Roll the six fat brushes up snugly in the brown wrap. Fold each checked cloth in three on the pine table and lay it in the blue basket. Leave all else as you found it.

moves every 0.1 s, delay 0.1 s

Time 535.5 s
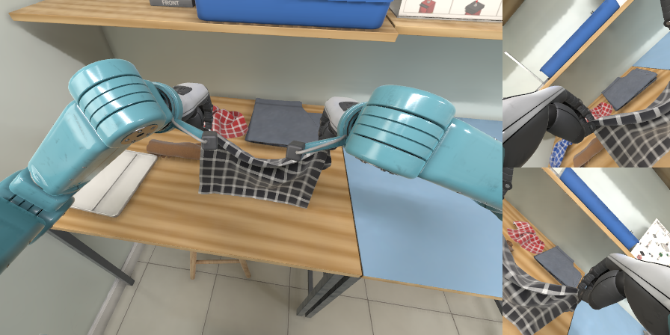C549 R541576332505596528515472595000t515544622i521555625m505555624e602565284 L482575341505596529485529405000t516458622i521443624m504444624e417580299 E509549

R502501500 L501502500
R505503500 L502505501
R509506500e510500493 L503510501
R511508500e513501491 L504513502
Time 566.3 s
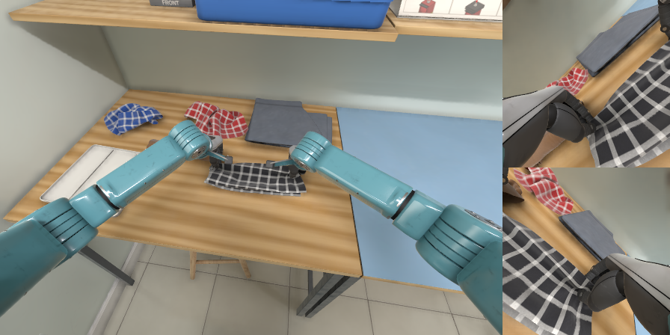C549 R537637363499600498514502599001t516543621i521559624m504560624e582581284 L478634371500600502488502401000t516459623i520444625m504445624e424591294 E509549

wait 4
R500501497 L500498500
R500498497 L500494499
R501491497501500499500t501511496 L500489498501500500500e495495501
R501484496503499499500 L501485496502500499500
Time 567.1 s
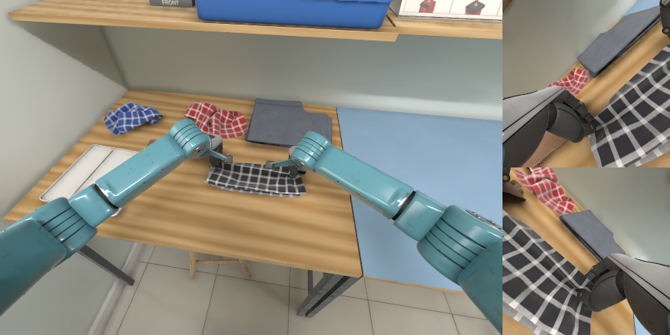C549 R537636362500600498514502599001t516543621i521559624m504559624e583581284 L478632371500600503487503401000t516459623i520444625m504445624e423590294 E509549

R501480494503500499500 L501483494502501499500
R500479493503501500500i499489496m500494498 L501482493502501500500
R500478492504501500500 L501480493503501500500
R501478491504500499500 L501479493504501499500
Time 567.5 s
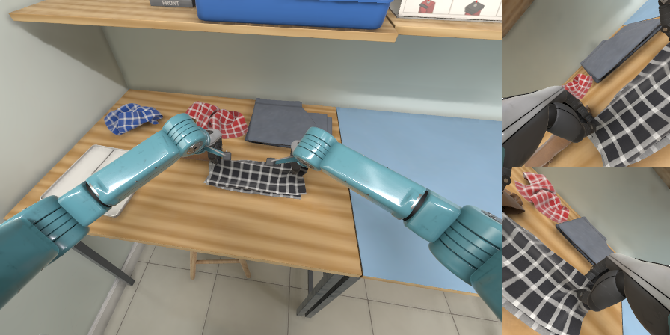C549 R537627360500600504515496599001t516543621i521559624m504559625e587581283 L479624368501600507486507401000t516459623i520444625m504445624e420589293 E509549

R502478492504500499500 L501480493504501499500
R501478493504501499500t501512495i499488496 L501481494503500500500
R501479493504501499500 L502480494503500500500
R502478494504500500500e509493501 L502479495503501499500
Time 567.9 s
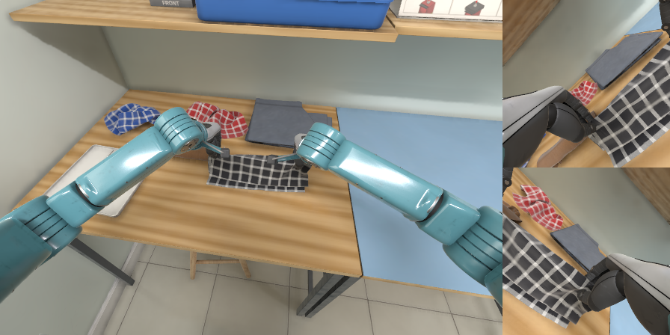C549 R538616356502599511515489598001t516543621i520558625m504559625e591579282 L480614365502599513485513402000t516459623i520444625m504445624e418588293 E509549

R502478495504500500500e509492501 L502480496504501499500
R502478496504500499500 L502480497504500500500
R502480496504500499500 L502481498503499500500
R502482497503500499500 L502483498503500499500
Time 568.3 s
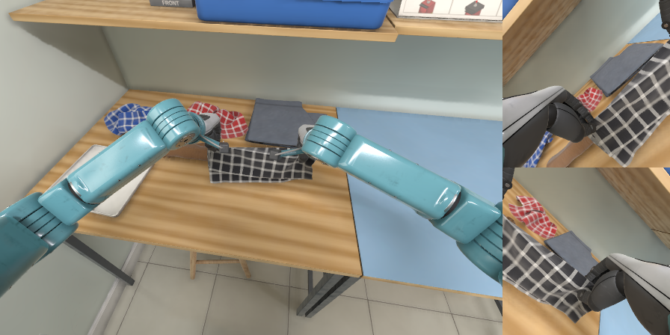C549 R539607355503599517515483597001t516543622i520558625m504559625e594576282 L480606364503598518486518403000t516459623i520444625m504445624e417587294 E509549

R502486498502500500500 L502488498
R501491499501500500500 L501493499502500500500
R500496499 L501496500
R500499500
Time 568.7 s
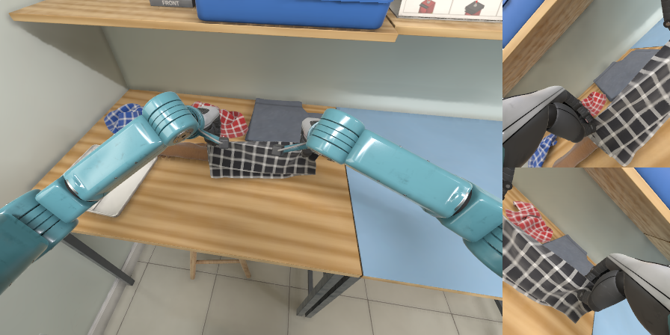C549 R539604354503598518515481597001t516543622i520558625m504559625e595575283 L481603364503598520485520403000t516459623i520444625m504445624e417586294 E509549

L500500500
hold
hold
hold
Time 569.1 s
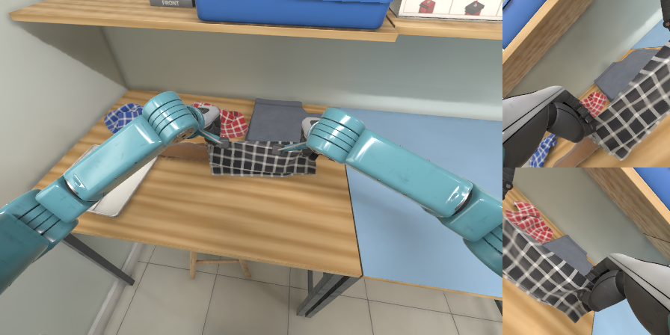C549 R539604354503598518515482597001t516543622i520558625m504559625e595575283 L481603364503598520485520403000t516459623i520444625m504445624e417586294 E509549

hold
hold
hold
hold
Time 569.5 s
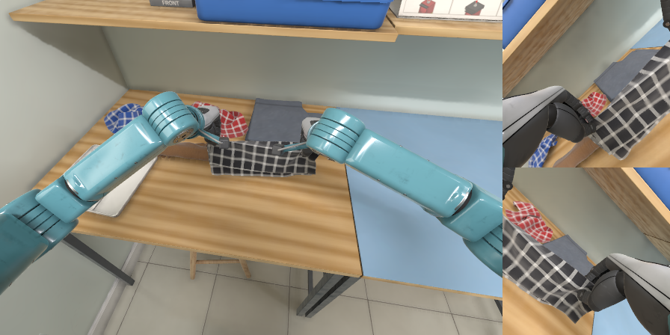C549 R539604354503598518515482597001t516543622i520558625m504559625e595575283 L481603364503598520485520403000t516459623i520444625m504445624e417586294 E509549

hold
R500500500501500500500
hold
hold
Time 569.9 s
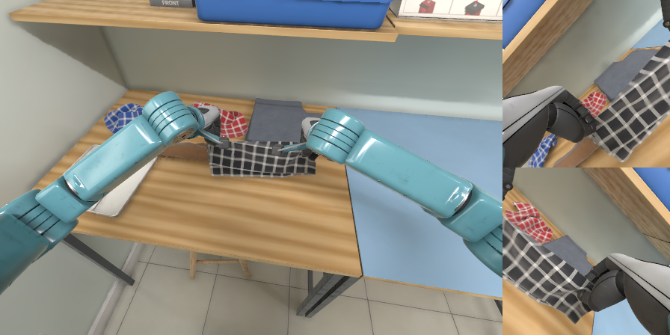C549 R539604354503598519515481597001t516543622i520559625m504559625e595575283 L481603364503598520485520403000t516459623i520444625m504445624e417586294 E509549

hold
hold
hold
hold
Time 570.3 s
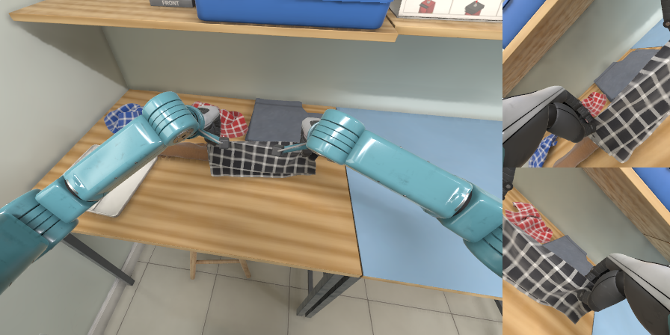C549 R539604354503598519515481597001t516543622i520559625m504559625e596575282 L481603364503598520485520403000t516459623i520444625m504445624e417586294 E509549

hold
R501499498 L501499498
R501497496499500500500 L502498496499500500500
R502496494 L503496492498500500500
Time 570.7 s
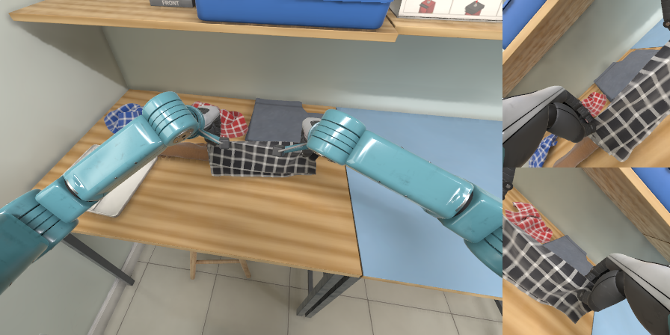C549 R540603353503598519515481597001t516543622i520558625m504559625e596575282 L481602363503598520485520403000t516459623i520444625m504445624e418586294 E509549

R503495492499500500500 L503494490498500500500e500496503
R504494490498500500500 L504493488498500501500
R504494488498500500500 L505493486497500501500
R504495488498500500500 L505495485497500500500
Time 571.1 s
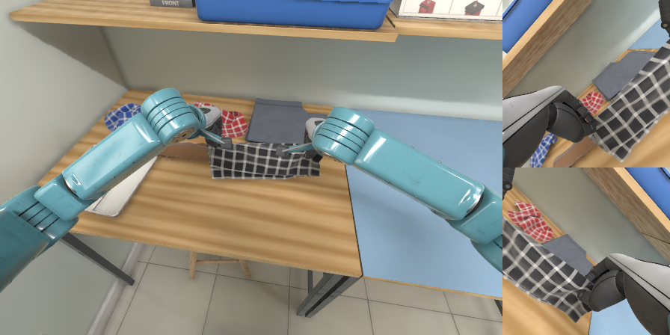C549 R541601349503599516515483597001t516543622i520558625m504559625e598575281 L483599357502599516485516402000t516459623i520444625m504445624e418585296 E509549

R504496488 L504497485498500500500
R503498487498500500500 L503500484498500500500
R503500487 L503502484498500501500
R503501487499500501500e507499496 L503504486498500501500
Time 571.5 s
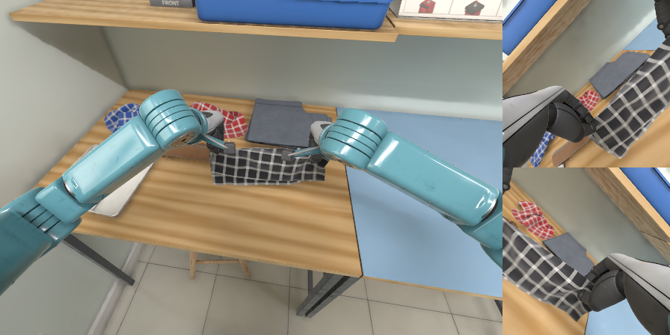C549 R543600343503599514515485598001t516543622i520558625m504559625e601575280 L485599350502599513485513402000t516459623i520444625m504445624e419586295 E509549

R502502487499500501500 L502505488498500500500
R502504488498500500500 L502508492498500500500
R501507491 L502511497
R501509495498500500500 L502514502498500500500
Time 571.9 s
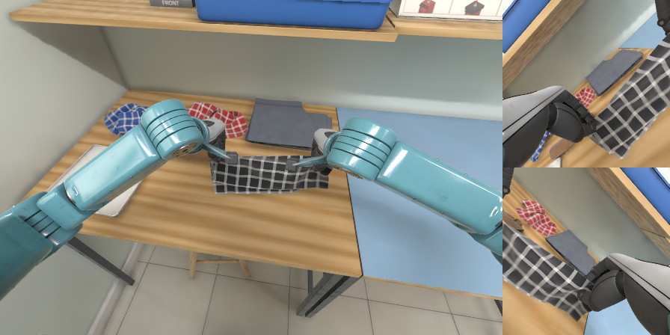C549 R543602339502599513515487598001t516543622i520558625m504559625e603576278 L485603348502599511485511402000t516459623i520444625m504445624e419588294 E509549

R502510498 L501514506
R502511502 L501513510
R501512505499500500500 L502512512
R500513507 L502511513
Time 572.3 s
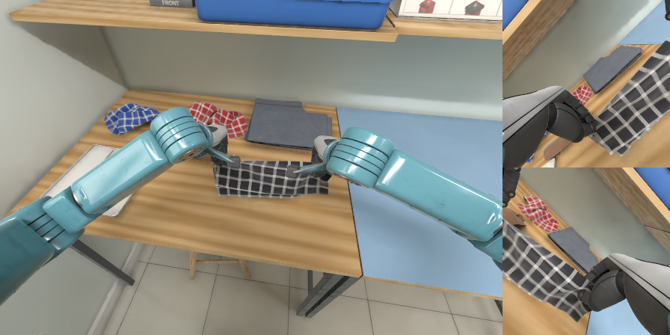C549 R544607340502599511515489598001t516543622i520558625m504559625e603577277 L486609352502600510485510402000t516459623i520444625m504445624e420589293 E509549

R500512508 L502511514
R501512508 L502510514
R502511509 L502510513
R501510508 L502509512
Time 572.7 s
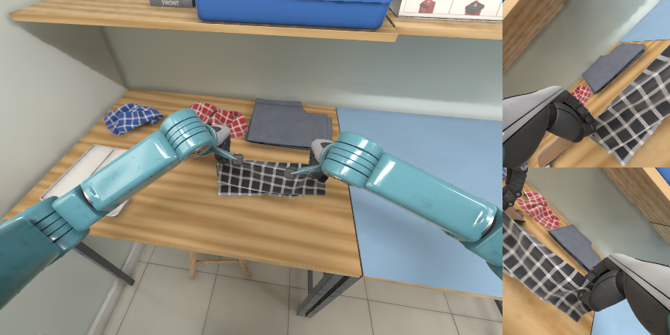C549 R544612343502599510515489598001t516543622i520558625m504559625e602579276 L487613358502600509485510402000t516459623i520444625m504445624e422590293 E509549

R501509507 L502508511
R500507505 L501506508
R500504504 L501504506
hold
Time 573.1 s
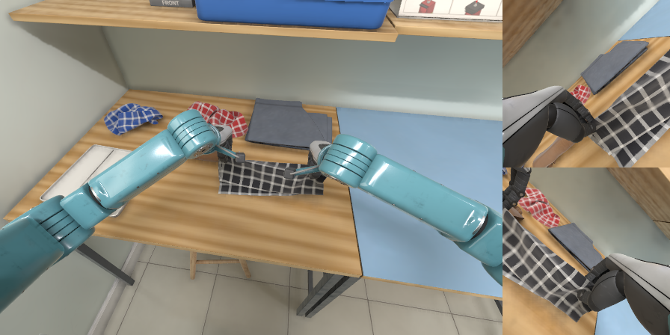C549 R544615345502599510515489598001t516543622i520558625m504559625e601580276 L488616361502600510485510402000t516459623i520444625m504445624e423590294 E509549

hold
hold
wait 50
R501502500 L500501499
R501503500499500501500 L500502497
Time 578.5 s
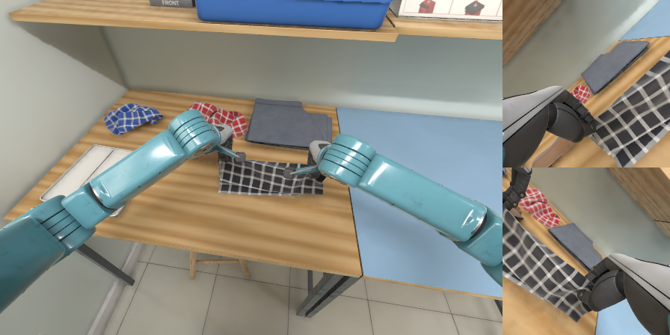C549 R545615345502599510515489598001t516543622i520558625m504559625e601580276 L488616361502600510485510402000t516459623i520444625m504445624e423590294 E509549

R501505500 L499503494
R501507500498501501500 L499503492e494500498
R501509501 L499504490
R501509502498500500500 L499504490500500501500
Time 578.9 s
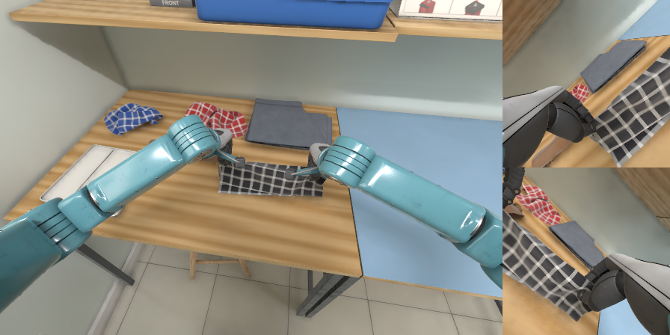C549 R545618345501600508516492598001t516542622i520558625m504559625e601581276 L487617357502599510485510402000t516459623i520444625m504445624e421590293 E509549

R501509503498500500500 L499506490
R501509504498500500500m501494497e499498501 L499507491
R501509505 L499509494499500500500
R501508506499500501500 L499510496498500500500
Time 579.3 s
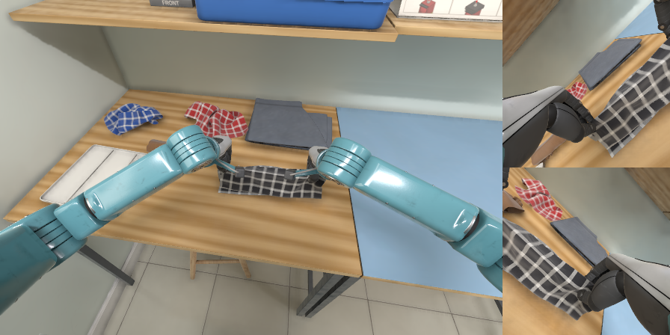C549 R545622347501600506516494599001t516542622i520558625m504559625e600581276 L487620354501600510485510402000t516459623i520444625m504445624e420592291 E509549

R501509506 L500510500
R501508507499500500500 L501510503499500500500
R501507507 L501509506499500500500
R501506508499500500500 L501509508499500500500
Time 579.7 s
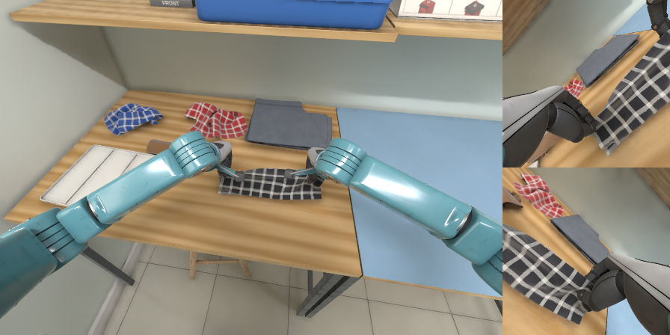C549 R546625350500600504516496599001t516542622i520558625m504559625e599582277 L487625355501600507485507401000t516459623i520444625m504445624e421593290 E509549

R502507508 L502508509499500500500
R502507508499500500500 L502508509
R501507507 L501507509499500500500
R501507507499500501500 L501508509
